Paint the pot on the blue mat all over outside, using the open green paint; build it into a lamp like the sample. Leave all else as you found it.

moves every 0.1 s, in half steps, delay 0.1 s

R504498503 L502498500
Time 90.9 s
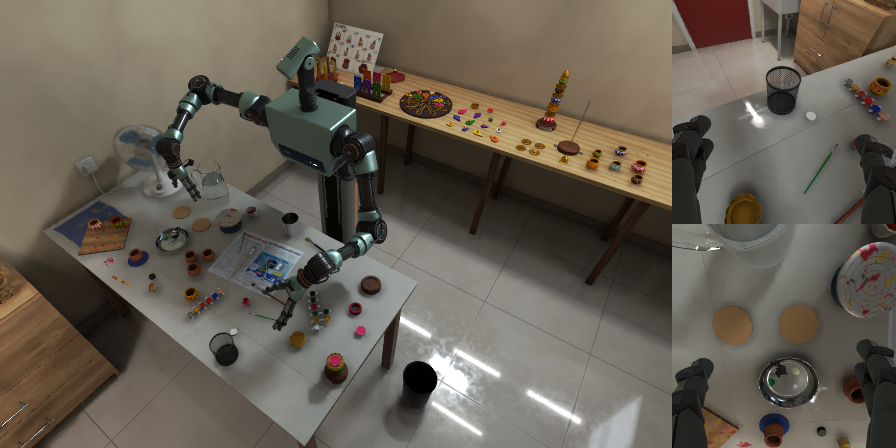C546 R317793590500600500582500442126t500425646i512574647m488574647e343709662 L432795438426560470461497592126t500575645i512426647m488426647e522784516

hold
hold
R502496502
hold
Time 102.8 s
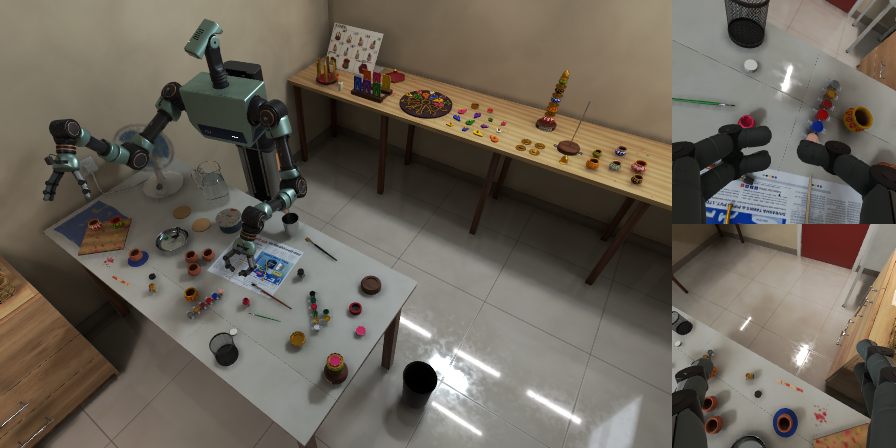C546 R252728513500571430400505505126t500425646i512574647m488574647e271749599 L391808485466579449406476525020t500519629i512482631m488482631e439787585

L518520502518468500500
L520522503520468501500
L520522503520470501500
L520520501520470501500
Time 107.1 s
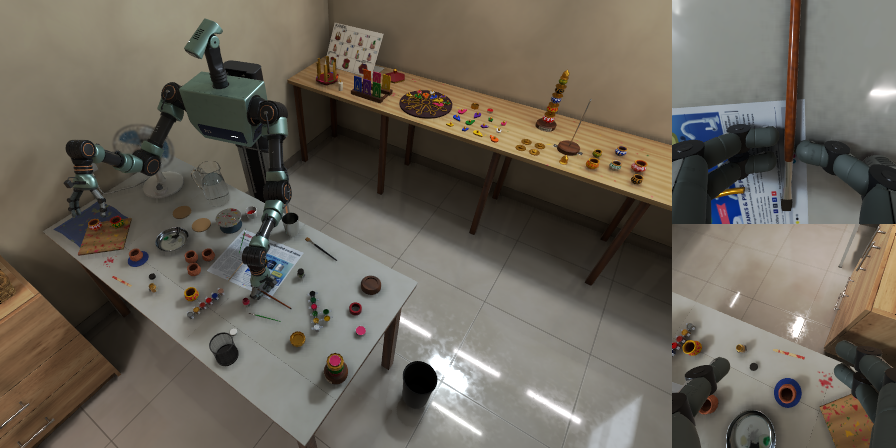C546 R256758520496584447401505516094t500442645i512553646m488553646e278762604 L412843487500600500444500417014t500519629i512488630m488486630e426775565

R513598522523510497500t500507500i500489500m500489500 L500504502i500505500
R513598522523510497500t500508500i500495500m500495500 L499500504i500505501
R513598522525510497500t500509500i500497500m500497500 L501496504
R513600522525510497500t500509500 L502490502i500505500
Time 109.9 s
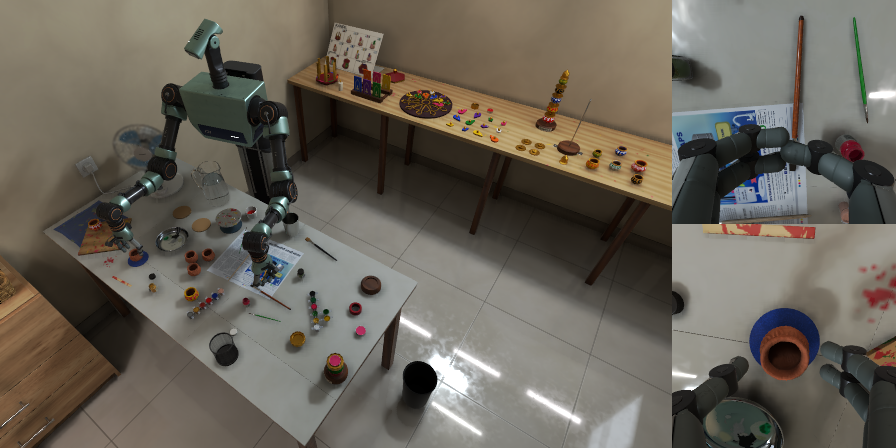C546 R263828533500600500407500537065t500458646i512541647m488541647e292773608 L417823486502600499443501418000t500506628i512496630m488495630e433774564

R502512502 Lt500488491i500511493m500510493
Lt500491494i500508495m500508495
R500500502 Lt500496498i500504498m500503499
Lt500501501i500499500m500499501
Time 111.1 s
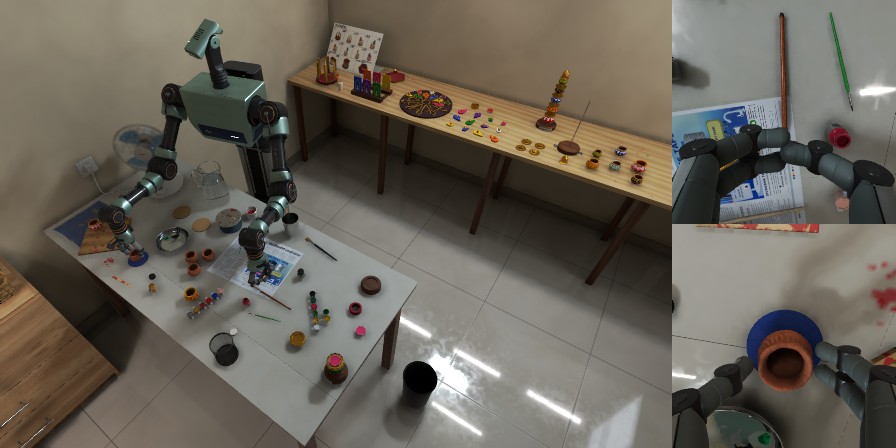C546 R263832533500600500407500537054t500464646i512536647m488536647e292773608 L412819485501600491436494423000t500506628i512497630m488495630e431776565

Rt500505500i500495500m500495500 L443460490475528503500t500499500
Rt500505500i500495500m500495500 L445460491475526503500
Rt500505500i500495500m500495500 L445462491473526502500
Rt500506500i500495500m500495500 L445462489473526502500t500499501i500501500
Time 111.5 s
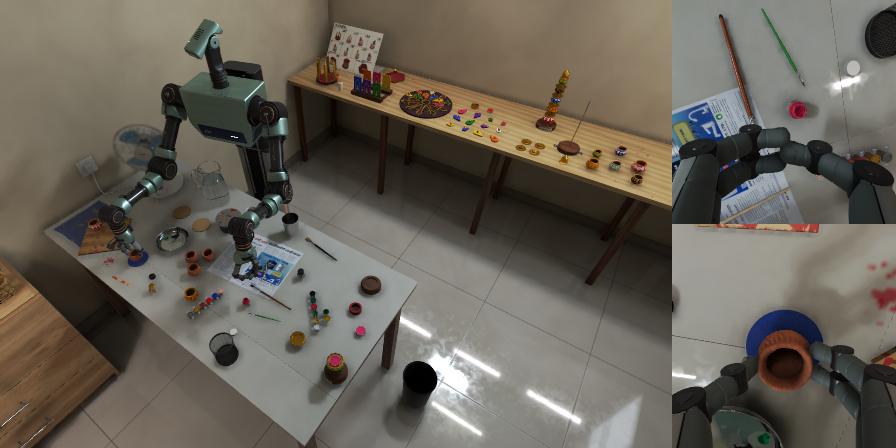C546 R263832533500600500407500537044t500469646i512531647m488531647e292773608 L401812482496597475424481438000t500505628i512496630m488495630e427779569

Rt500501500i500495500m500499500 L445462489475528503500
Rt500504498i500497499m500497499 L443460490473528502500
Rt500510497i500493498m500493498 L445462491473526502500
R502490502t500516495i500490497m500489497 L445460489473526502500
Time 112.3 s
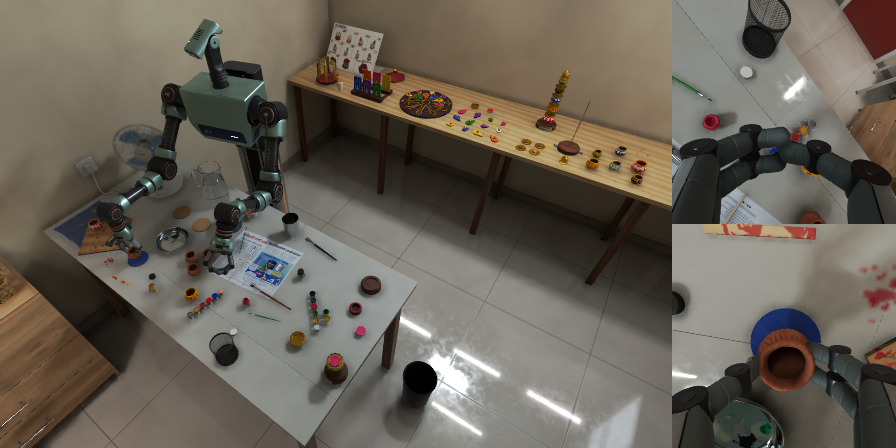C546 R263826533500600499407500537037t500474645i512528647m488527646e292773608 L375795476475580445408462486000t500505629i512496630m488495630e415782575

R530432472483490490500t500514496 L445462489473528502500
R544438459478488485500 L447462489473528502500
R549438450474486482500 L445460487473528504500
R549440448472484482500 L447462487475526503500
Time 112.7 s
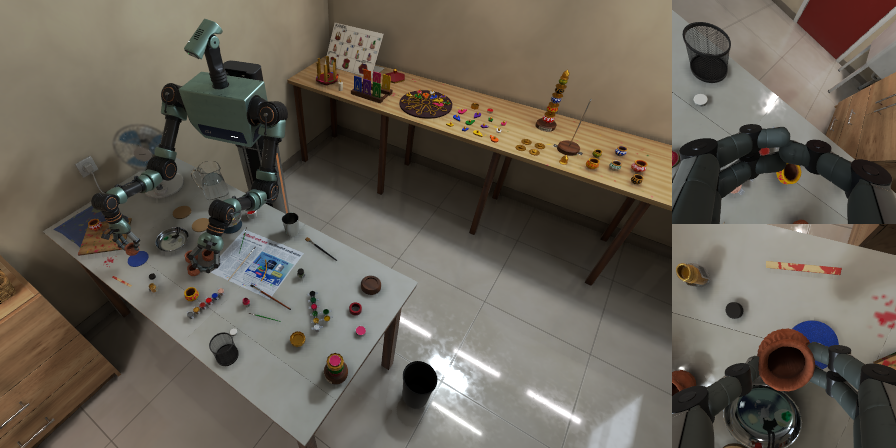C546 R270812525509599486405512529037t500474645i512528647m488527646e293772607 L363787473462567437409460513000t500505629i512496630m488495630e411782577

R552438446470482482500 L445462489473528502500
R553438449472484482500 L445462489473528502500
R554438447472484482500 L445462487473528504500
R551440448472484482500 L447462487475526505500
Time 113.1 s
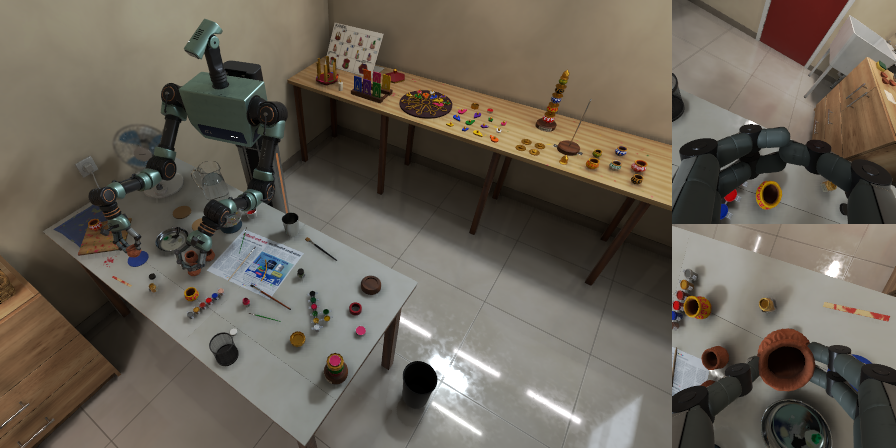C546 R282799513524592469405529513037t500474645i512528647m488527646e294770604 L350779469447554435415464538000t500505629i512496630m488495630e407781576

R551442448470482482500 L447462487475526503500
R547444450472484482500 L449462487475526503500
R545446454474486482500 L451466489475524503500
R535458466480490487500 L465474493482518502500
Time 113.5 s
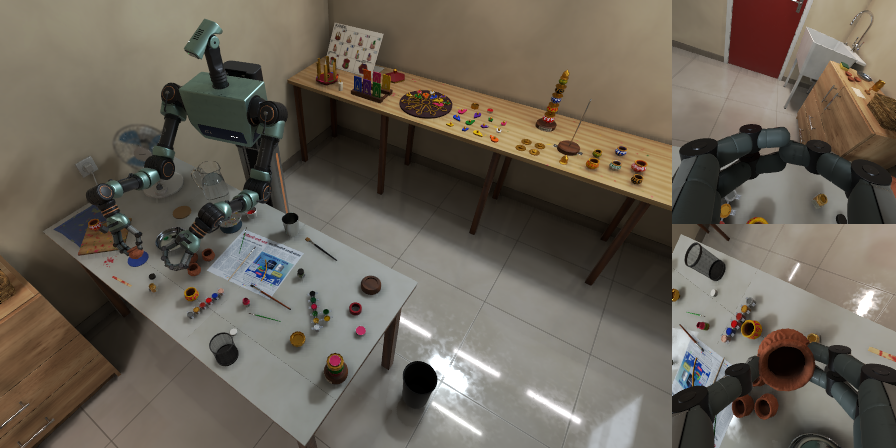C546 R292787501540580455409542494037t500474645i512528647m488527646e294766600 L338771466434541438426471560000t500505629i512496630m488495630e404778572

R523474481487494492500 L480484497490512501500
R511486491 L492490499494506501500
L498494502
hold
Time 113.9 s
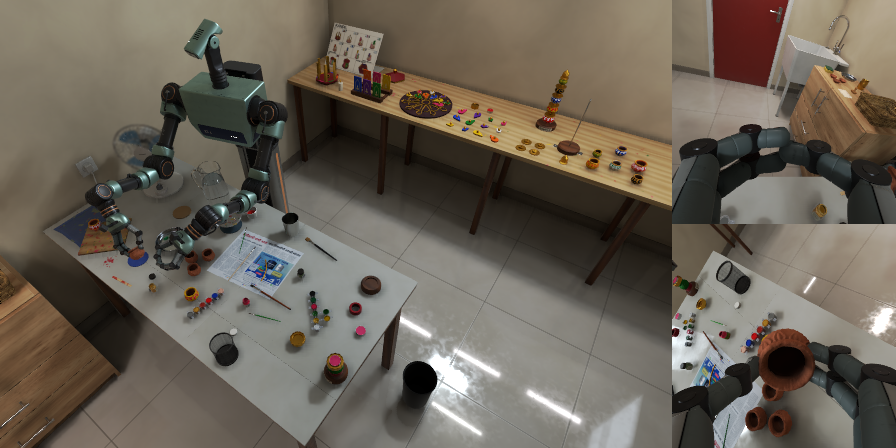C546 R297782496545574450412545487037t500474645i512528647m488527646e295763598 L334768465429536440430475567000t500505629i512496630m488495630e403776570

hold
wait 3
R501498504
L502498502
hold
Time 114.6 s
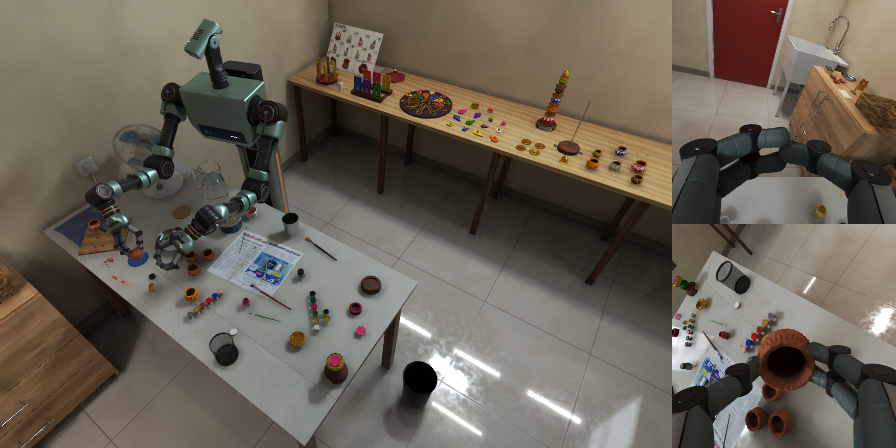C546 R297782497545574450412545487037t500474645i512528647m488527646e295764598 L334768465429536440430475567000t500505629i512496630m488495630e402776570

hold
B501502502
Ri500486496 B505510508
B510521517
B514531525
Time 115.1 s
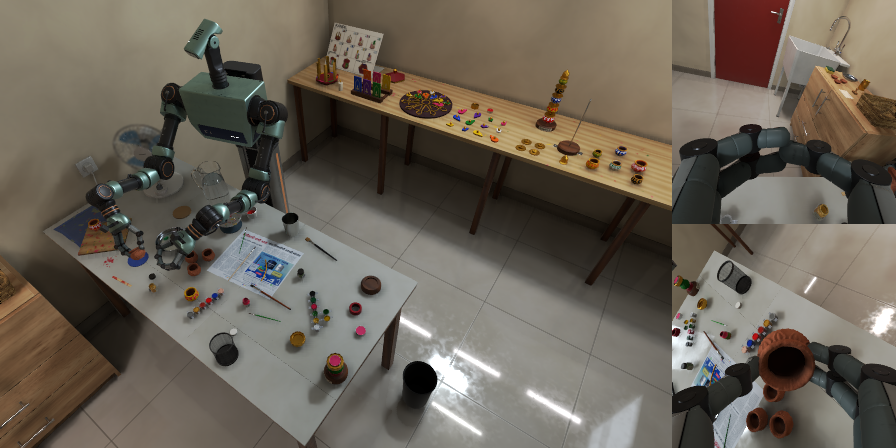C546 R299782495546574450412546486037t500474645i512528647m488527646e297764596 L336767464430536439430476567000t500505629i512496630m488495630e405776569

B518541533
B521549539
B524556545
B525559548
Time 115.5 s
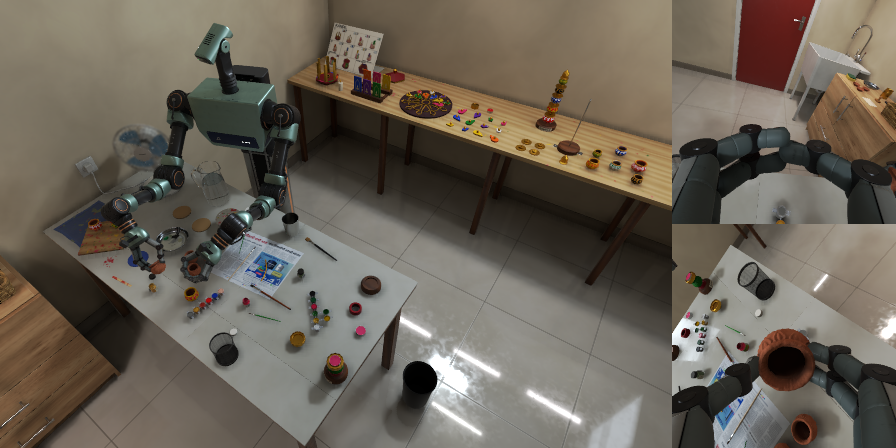C546 R327782476550574455414546478037t500474645i512528647m488527646e316763576 L368768448435536433424475560000t500505629i512496630m488495630e426776560

B526560549
R501498504 B525559549
B524558548
B522552543
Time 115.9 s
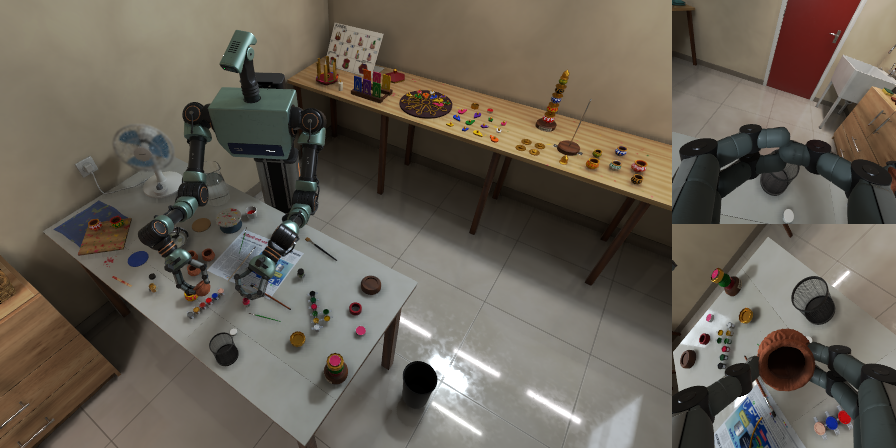C546 R375783452556574463418545466037t500474645i512528647m488527646e349764550 L419768431446536424416475548000t500505629i512496630m488495630e460776549

B521548539
B518540533
Rt500513497 B513530525
B508518516
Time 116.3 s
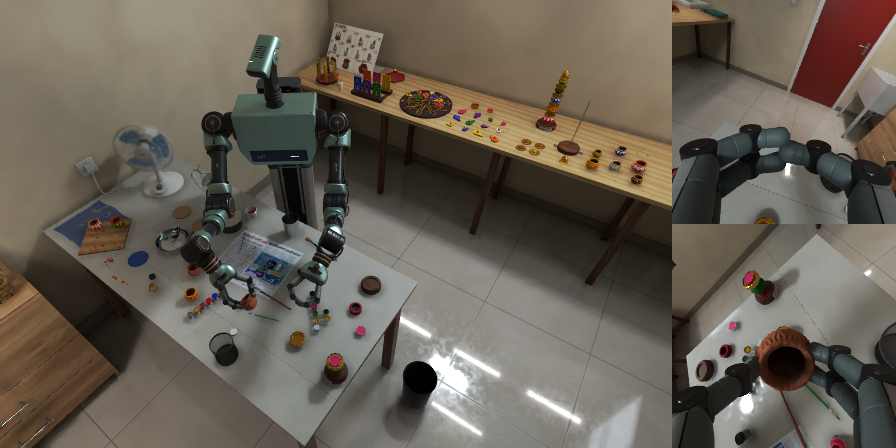C546 R416783438560574470422545456037t500474645i512528647m488527646e378764532 L463768422455536418411475538000t500505629i512496630m488495630e488776545

B504508507
hold
hold
hold
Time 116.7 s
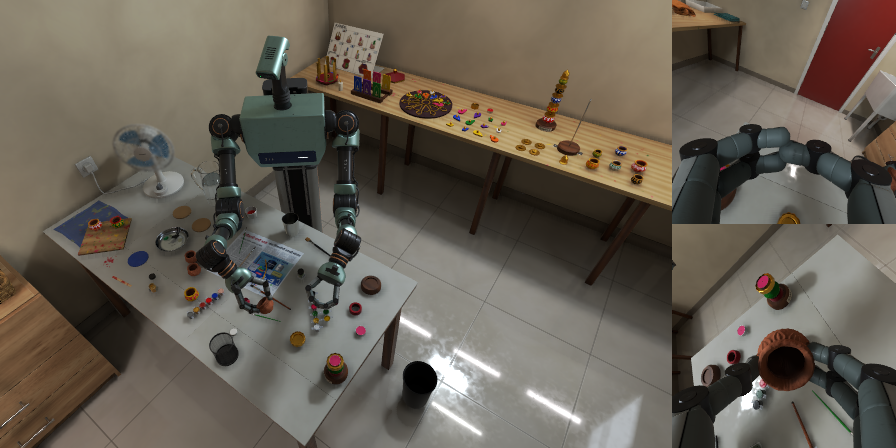C546 R426782436561574471424545454037t500474645i512528646m488527646e385764529 L473768421457536417410475535000t500505629i512496630m488495630e495776544

hold
hold
hold
hold
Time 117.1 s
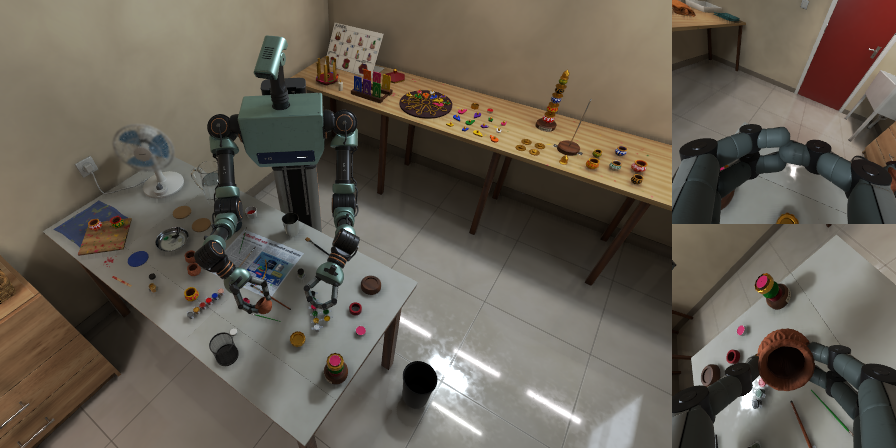C546 R425783436561574472424545454037t500474645i512528646m488527646e385764528 L472768421458536417410475535000t500505629i512496630m488495630e495776544

hold
hold
R503508535495492491500 L503530508496512497500
R509518566492484483500 L506562515492524497500
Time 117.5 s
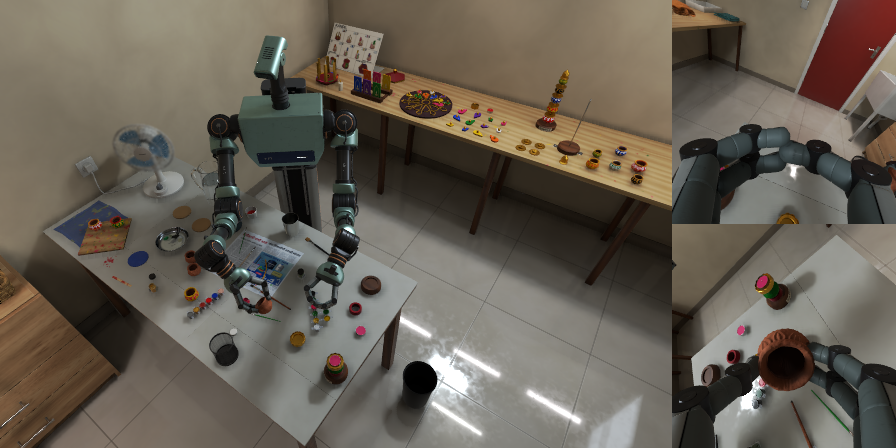C546 R425782436561574471424545454037t500474645i512528646m488527646e385764528 L472768421458536417410475535000t500505629i512496630m488495630e495776544

R513524582491482477500 L507578525491528495500
R519524587489480474500 L501580534491530495500
R525528586492480471500 L494582546489534494500
R530526581494480469500 L487574553486534496500
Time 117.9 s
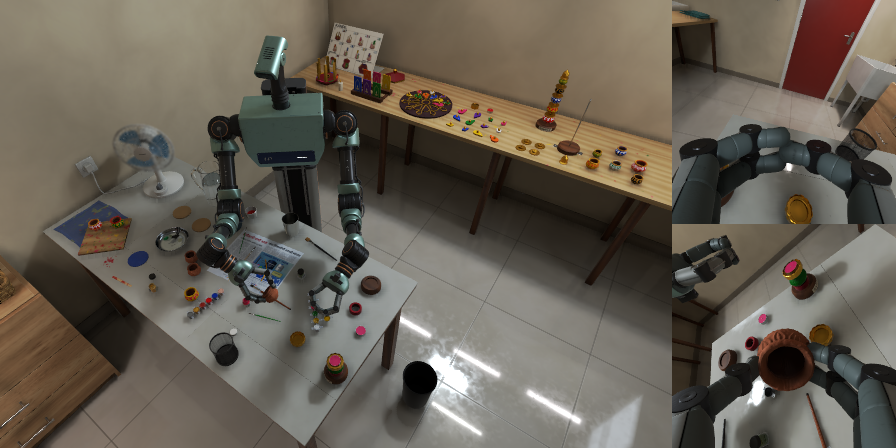C546 R429787451575562475438552442037t500474645i512528646m488527646e382777541 L473783426443533425418481553000t500505629i512496630m488495630e502779548

R538526578496484469500 L480568560486532496500
R544524575496486467500 L473564563486530496500
R549522571498488467500 L465560566486530496500
R546522563500490472500 L461556565484530496500
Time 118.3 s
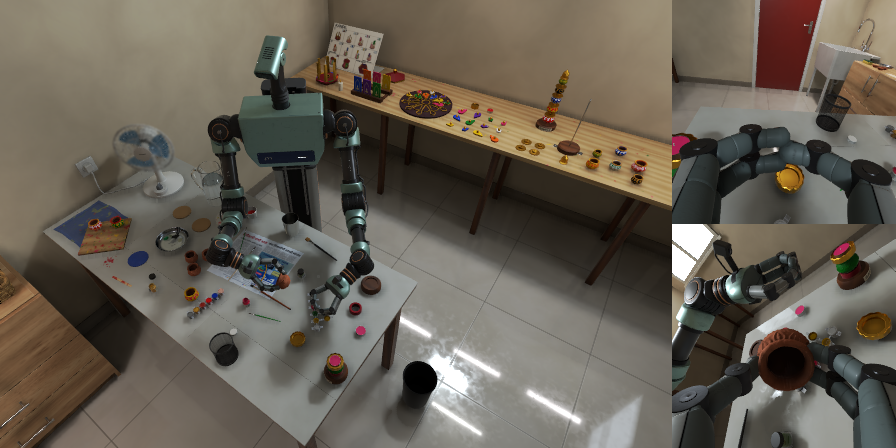C546 R437792468589542483458562433037t500474645i512528646m488527646e382786556 L468799438428528437432489573000t500505629i512496630m488495630e505783555

R527512538500494484500 L460548559484528496500
R508504513 L465542552488524496500
R500498502500500498500 L478524531492514497500
hold
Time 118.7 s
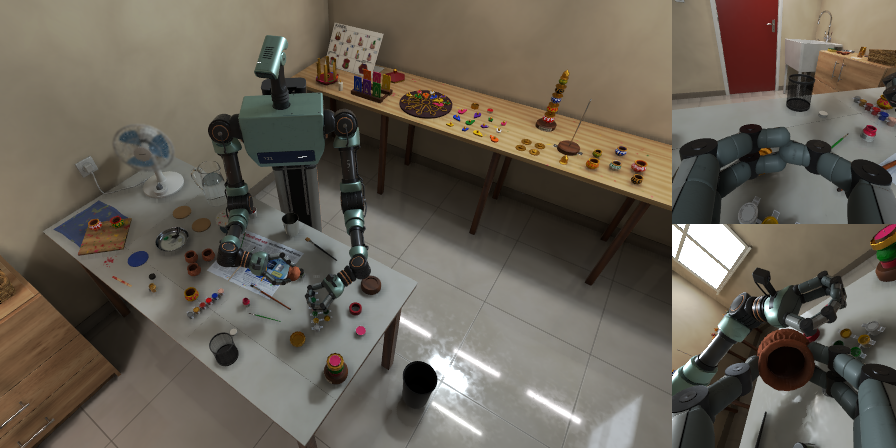C546 R444795476595530487470566431037t500474645i512528646m488527646e384789563 L460810451417524450448499585000t500505629i512496630m488495630e503785559

hold
hold
hold
hold
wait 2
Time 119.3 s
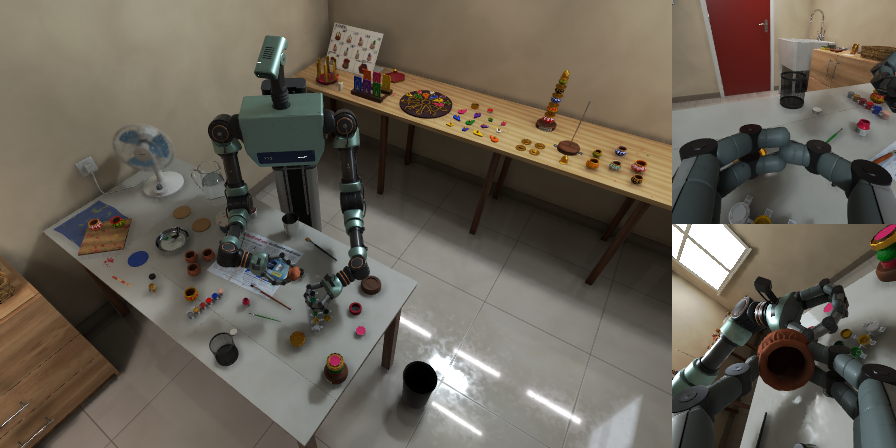C546 R444795476595529487470567432037t500474645i512528646m488527646e384789563 L459811452416524451450500586000t500505629i512496630m488495630e503786560

R488492496501500504500 L506496501504496501500t500501500i500500499m500499500
R472486486505502511500 L514492500508492501500t500506500i500494500m500494500
R447478475508504519500 L522490499512484500500t500512501i500488500m500489500
R426470464511506526500 L531486496518478500500t500513502i500486500m500488500
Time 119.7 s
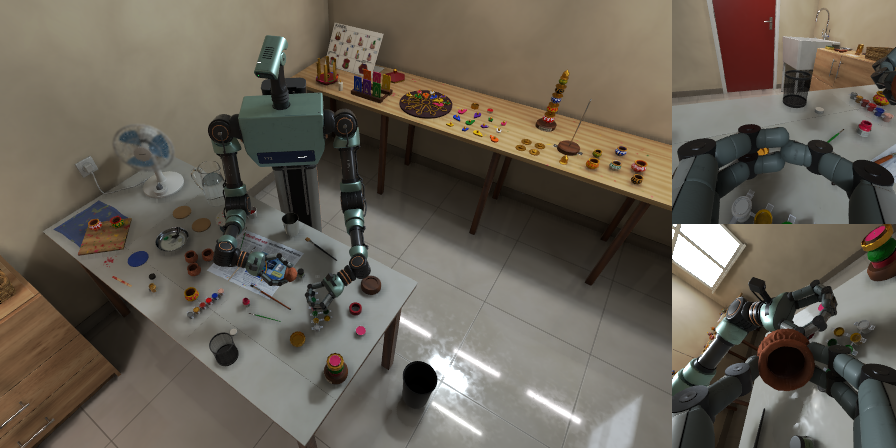C546 R439794474593535487466567434037t500474645i512528646m488527646e383789561 L462810452418526449446497584000t500508629i512494630m488492630e503786561

R415464458512506530500 L537486495522474501500t500509501
R413464456514506530500 L541484495524472501500t500505500
R413464456514506530500 L543484496524470501500
R421466459512506530500 L541484493522470501500
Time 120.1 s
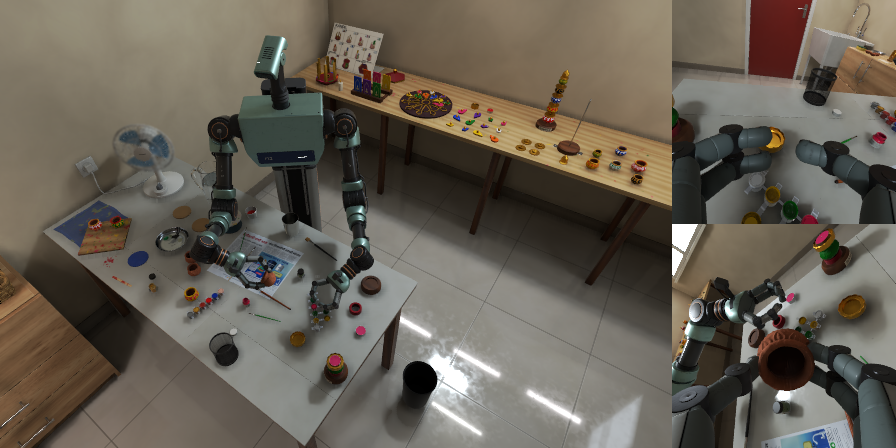C546 R423788466584553487451564441037t500474645i512528646m488527646e372782549 L469808450428534440433485572019t500518630i512483630m488483630e506788565

R441474470507504521500 L541484493522472501500
R464484483504502513500 L541484495524472501500
R485492494503502506500 L541484495524472501500
L541484493524470501500
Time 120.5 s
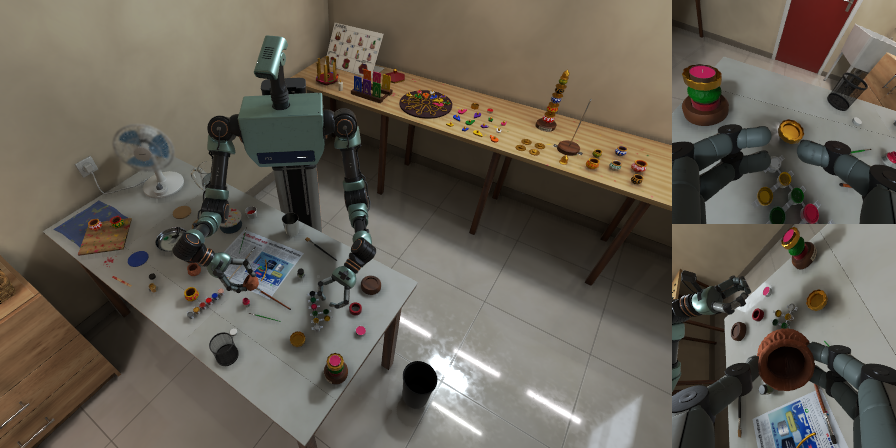C546 R409783459574567489439559447037t500474645i512528646m488527646e366775540 L479805448443547432418473550020t500519629i512482630m488482630e508788567

L541484493524472501500
L541482493524472501500
R500498502 L541482493524470501500
L541484493524470501500
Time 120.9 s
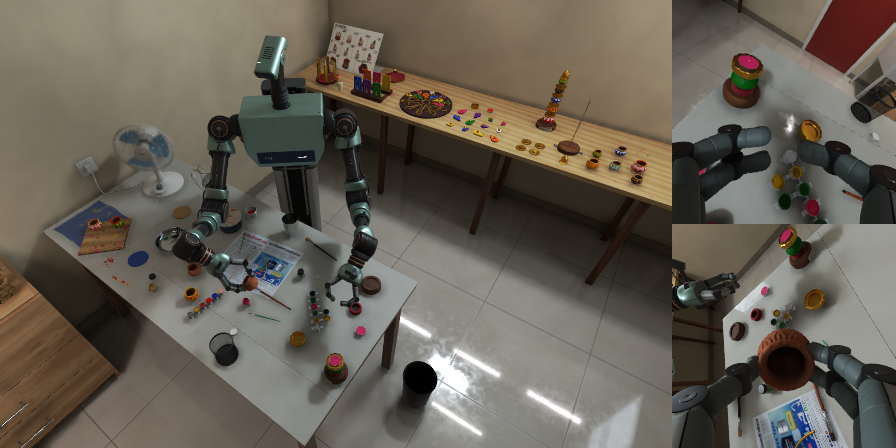C546 R409783459573567489438559448037t500474645i512528646m488527646e366774539 L489802446457559431410465526020t500519629i512482630m488482630e509787565

L541484493522472501500
L541484493524472501500
L541484493524472499500
L542484491524470499500
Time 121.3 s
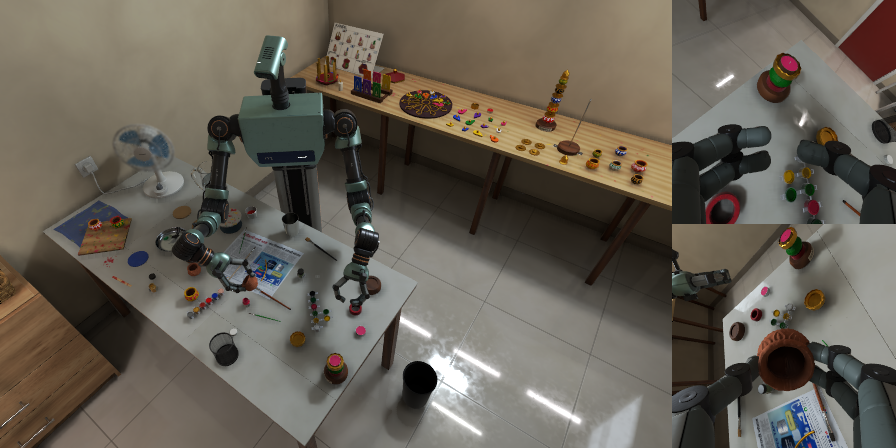C546 R409783459573567489438559448037t500474645i512528646m488527646e366774539 L498800444472570435407462500020t500519629i512482630m488482630e511784559

L540484491524472501500
L542484491524472501500
L541484493524472501500
L541484493524470499500
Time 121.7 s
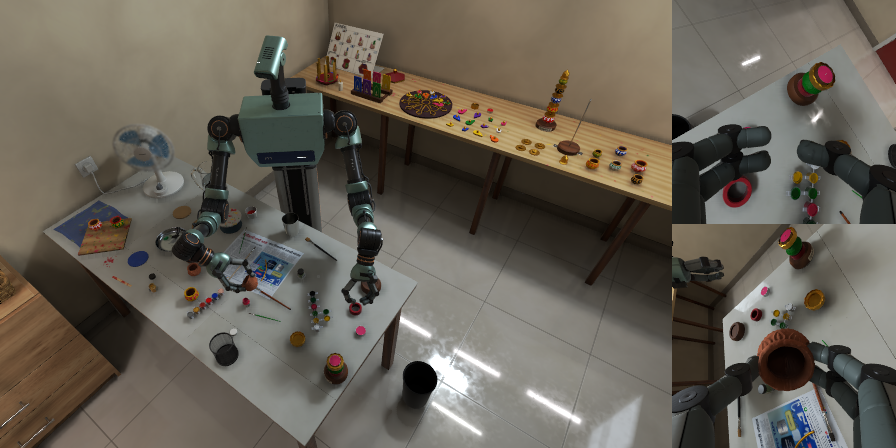C546 R409783459573567489438559448037t500474645i512528646m488527646e366774539 L507797442484581444410464474020t500519629i512482630m488482630e511779551

L539484493522472499500
L537484493520474501500
L529488496516482500500
L518492498510488499500
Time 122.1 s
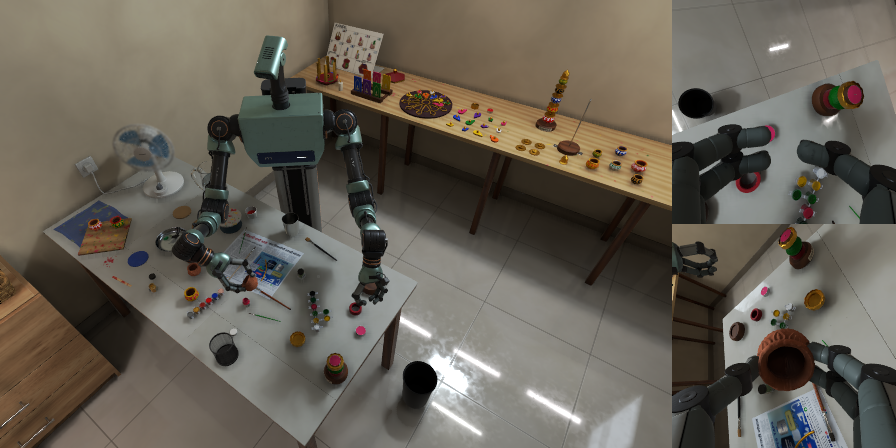C546 R409783459573567489438559448037t500474645i512528646m488527646e366774539 L516795441494589456418470451020t500519629i512482630m488482630e512771542

L508496501
hold
L500496502500500500500
Ri500485496m500490498
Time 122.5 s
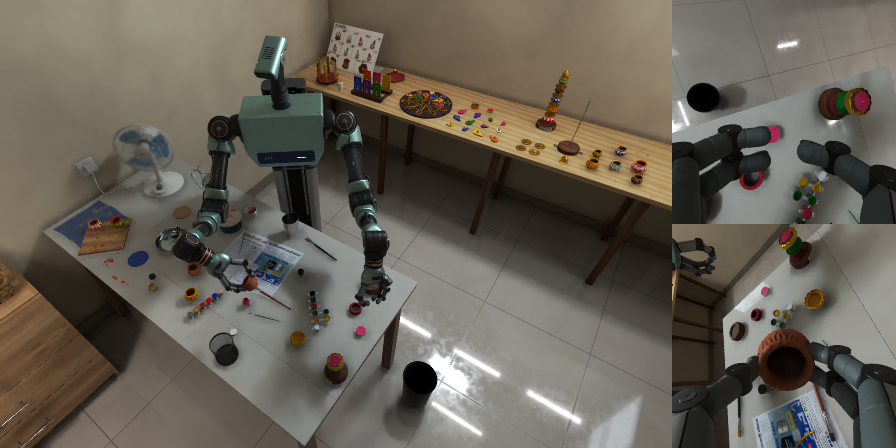C546 R409783459573567489438559448037t500474645i512528646m488527646e366774539 L518794440496591458420472447020t500519629i512482630m488482630e512769539

B500499499
B497493495
B492482486
B486468476
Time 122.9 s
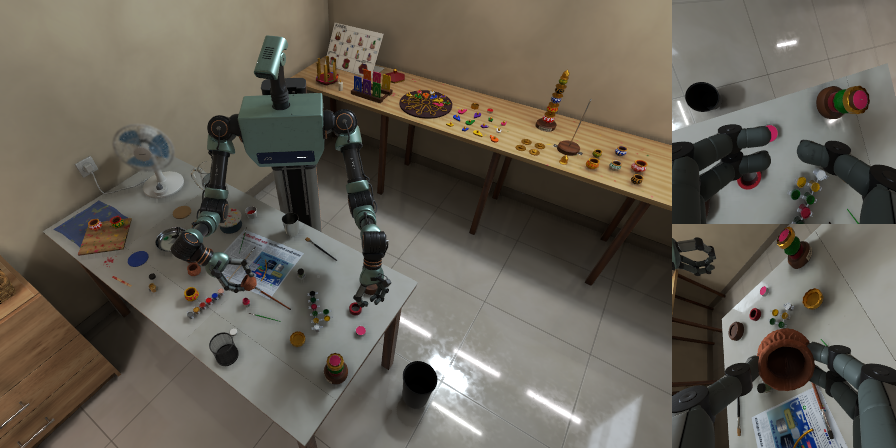C546 R407783459573567488438559448037t500473645i512528646m488527646e365774540 L515795440495591458419472448020t500519629i512482630m488482630e511769539

B481456466
B478448461
B475444457
B475445457
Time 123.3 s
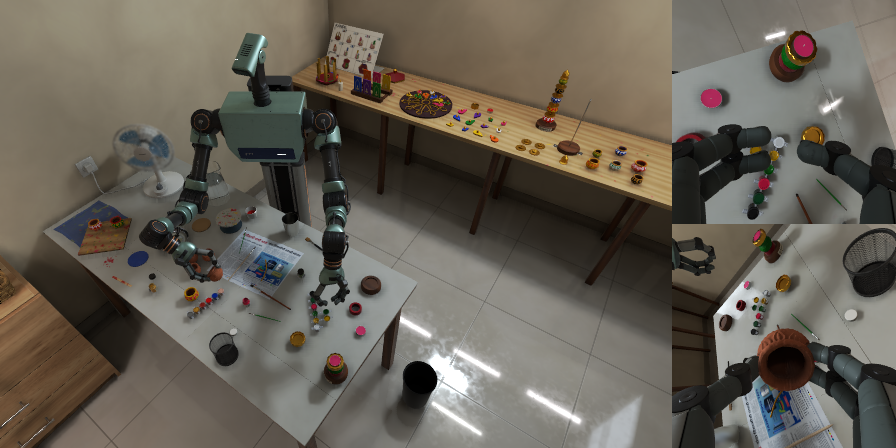C546 R376783470572567482433559454037t500473645i512528646m488527646e341774554 L482794440491591459415472456020t500519629i512482630m488482630e486769540

B476448458
B480454463
R506496501500500502500 B484463470
L502500500 B489475480
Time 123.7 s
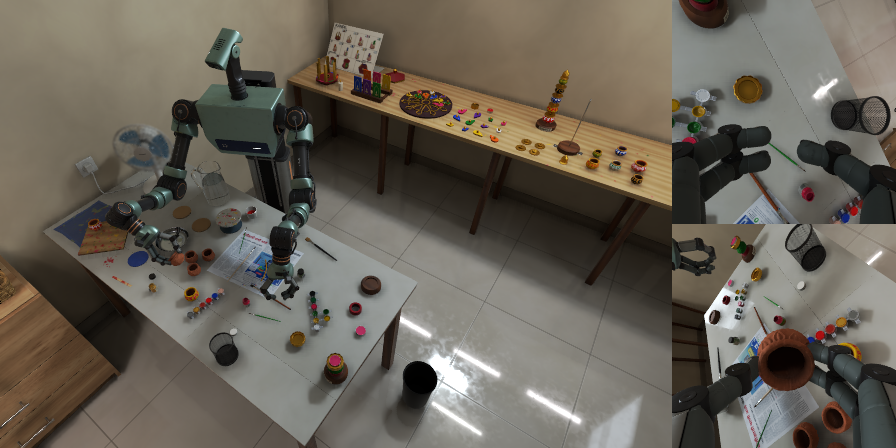C546 R332783490569567472428559463037t500473645i512528646m488527646e312774576 L433794447487591460410472467020t500519629i512482630m488482630e455769544

B495488490
R512498498
hold
hold
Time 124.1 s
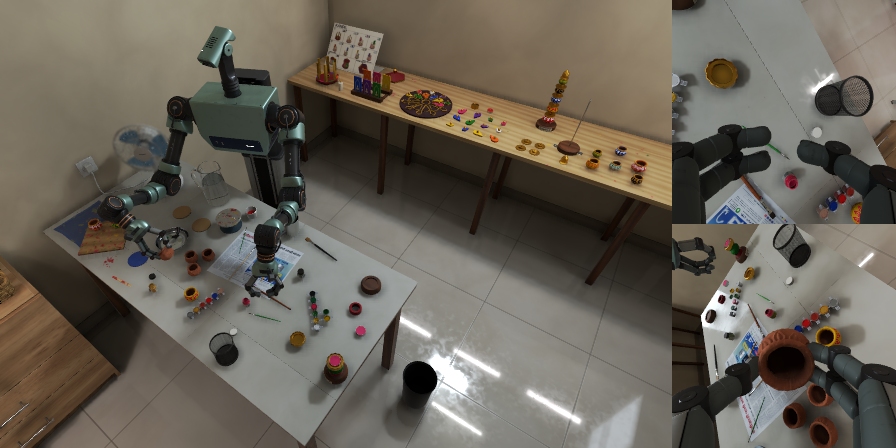C546 R325783495568567470427558465037t500473645i512528646m488527646e304774583 L425794449485591461409472470020t500519629i512482630m488482630e445769546

hold
hold
hold
hold
